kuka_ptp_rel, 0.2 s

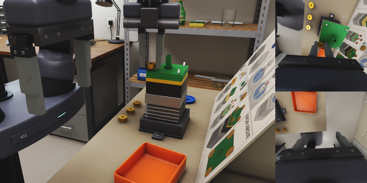R joints -16 18 -4 91 -19 76 12, 452 -194 176, 0 0 -100, 10 -99 0, 96. L joints -59 44 -53 78 15 77 115, 483 41 167, 0 0 -100, 97 26 0, 21. Torso joints 453. Camera 691 -430 301, -42 83 -37, 89 46 0

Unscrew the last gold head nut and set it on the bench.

L: PTP_REL {A1 -0.66, A2 0.66, A3 -1.60, A4 -0.20, A5 1.20, A6 0.50, A7 6.64}
L: GRIP(0.0)
